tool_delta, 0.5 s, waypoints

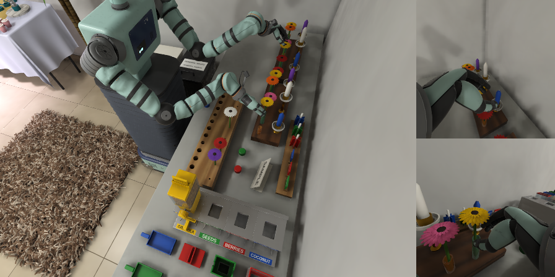R 183 762 638, 63 76 16, 34 -9 -94, 29, tips 13 19 104, 17 60 105, 4 60 106. L 314 640 945, 65 70 -30, -41 0 -91, 29, tips 12 -19 105, 18 -60 106, 3 -60 105. Base. Camera 898, -6 84 54, 100 7 0

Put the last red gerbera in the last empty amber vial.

R517514392494501508501t500499500i500500500m500500500 L500500500500500500501t500500500i500501500 B500500500
